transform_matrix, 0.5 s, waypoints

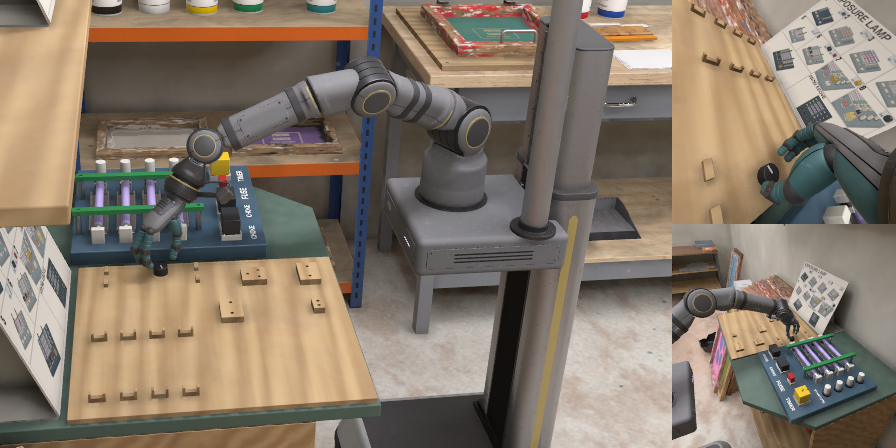R 656 198 42, 0 0 -100, 87 50 0, 38, tips 13 15 104, 18 65 105, 3 66 105. Base. Camera 682 1840 969, -18 -87 -46, -98 18 5
matrix: -0.498 0.867 0.001 0.656 0.867 0.498 -0.001 0.198 -0.001 0.000 -1.000 0.042; gripper: 0.038; thumb: 0.013 0.015 0.104; index: 0.018 0.065 0.105; middle: 0.003 0.066 0.105
base: 0.000 0.000 0.000

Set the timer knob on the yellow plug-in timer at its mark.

matrix: -0.498 0.867 0.001 0.656 0.867 0.498 -0.001 0.197 -0.001 0.000 -1.000 0.025; gripper: 0.036; index: 0.018 0.063 0.105; middle: 0.004 0.063 0.104
base: -0.001 0.001 0.000
